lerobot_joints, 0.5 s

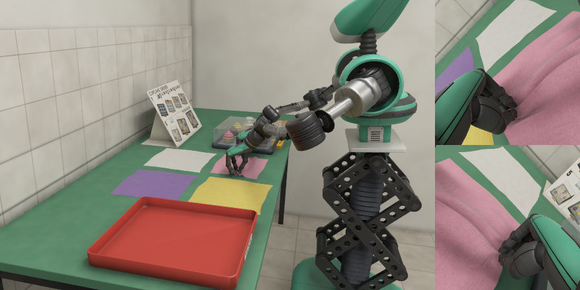R joints 47 41 -68 109 21 -67 60, 490 -87 14, 3 1 -100, 99 14 3, 0, tips 15 35 122, 21 45 124, 4 46 124, -13 47 122, -28 49 109. L joints 64 47 -88 111 25 -62 73, 487 108 14, 3 -2 -100, -99 10 -3, 0, tips 16 -34 123, 21 -46 124, 3 -46 123, -12 -47 122, -27 -49 109. Torso joints 277. Base. Camera 205 1543 585, 23 -92 -30, -97 -25 2
{"right_j1.pos": 46.9, "right_j2.pos": 41.2, "right_j3.pos": -67.8, "right_j4.pos": 108.9, "right_j5.pos": 20.8, "right_j6.pos": -67.1, "right_j7.pos": 60.0, "right_grip.pos": 0, "right_thumb_x.pos": 15.5, "right_thumb_y.pos": 34.8, "right_thumb_z.pos": 122.0, "right_index_x.pos": 20.7, "right_index_y.pos": 45.5, "right_index_z.pos": 123.9, "right_middle_x.pos": 4.2, "right_middle_y.pos": 45.8, "right_middle_z.pos": 124.2, "right_ring_x.pos": -12.7, "right_ring_y.pos": 47.2, "right_ring_z.pos": 121.8, "right_little_x.pos": -27.7, "right_little_y.pos": 49.2, "right_little_z.pos": 109.2, "left_j1.pos": 64.1, "left_j2.pos": 47.4, "left_j3.pos": -87.7, "left_j4.pos": 110.8, "left_j5.pos": 25.4, "left_j6.pos": -61.9, "left_j7.pos": 73.2, "left_grip.pos": 0, "left_thumb_x.pos": 15.9, "left_thumb_y.pos": -33.7, "left_thumb_z.pos": 122.8, "left_index_x.pos": 21.1, "left_index_y.pos": -45.8, "left_index_z.pos": 124.1, "left_middle_x.pos": 2.8, "left_middle_y.pos": -45.8, "left_middle_z.pos": 123.5, "left_ring_x.pos": -12.3, "left_ring_y.pos": -46.7, "left_ring_z.pos": 121.7, "left_little_x.pos": -27.4, "left_little_y.pos": -48.8, "left_little_z.pos": 109.4, "t1.pos": 276.6, "forward.pos": 0.0, "left.pos": 0.0, "turn_left.pos": 0.0}

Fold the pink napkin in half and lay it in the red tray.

{"right_j1.pos": 48.4, "right_j2.pos": 41.6, "right_j3.pos": -66.3, "right_j4.pos": 111.3, "right_j5.pos": 23.0, "right_j6.pos": -70.1, "right_j7.pos": 59.1, "right_grip.pos": 0, "right_thumb_x.pos": 19.3, "right_thumb_y.pos": 64.8, "right_thumb_z.pos": 107.8, "right_index_x.pos": 18.5, "right_index_y.pos": 26.9, "right_index_z.pos": 113.3, "right_middle_x.pos": 5.2, "right_middle_y.pos": 36.4, "right_middle_z.pos": 119.0, "right_ring_x.pos": -12.6, "right_ring_y.pos": 47.1, "right_ring_z.pos": 121.8, "right_little_x.pos": -27.6, "right_little_y.pos": 49.2, "right_little_z.pos": 109.2, "left_j1.pos": 65.8, "left_j2.pos": 48.5, "left_j3.pos": -86.0, "left_j4.pos": 113.4, "left_j5.pos": 28.3, "left_j6.pos": -64.3, "left_j7.pos": 71.8, "left_grip.pos": 0, "left_thumb_x.pos": 19.8, "left_thumb_y.pos": -67.1, "left_thumb_z.pos": 106.7, "left_index_x.pos": 18.0, "left_index_y.pos": -26.6, "left_index_z.pos": 113.8, "left_middle_x.pos": 5.4, "left_middle_y.pos": -38.4, "left_middle_z.pos": 119.3, "left_ring_x.pos": -12.3, "left_ring_y.pos": -46.8, "left_ring_z.pos": 121.7, "left_little_x.pos": -27.3, "left_little_y.pos": -48.8, "left_little_z.pos": 109.4, "t1.pos": 276.6, "forward.pos": 0.0, "left.pos": 0.0, "turn_left.pos": 0.0}
